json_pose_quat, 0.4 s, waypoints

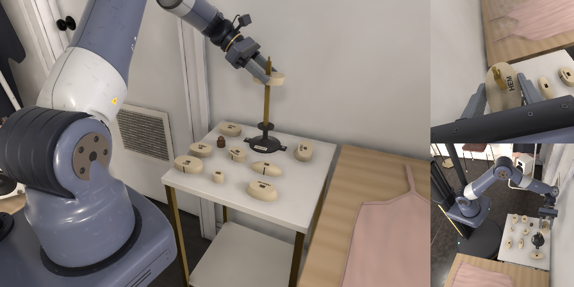R 636 12 229, 16 -79 -59, -98 -20 1, 53. Base. Camera -46 -388 507, 63 57 -54, 64 -76 -5
{"arm": {"position": [0.636, 0.012, 0.229], "rotation": [0.287, 0.692, -0.565, 0.347], "gripper": 0.053}, "base": [0.000, 0.000, 0.000]}

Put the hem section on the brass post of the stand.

{"arm": {"position": [0.636, 0.012, 0.141], "rotation": [0.286, 0.692, -0.565, 0.347], "gripper": 0.049}}
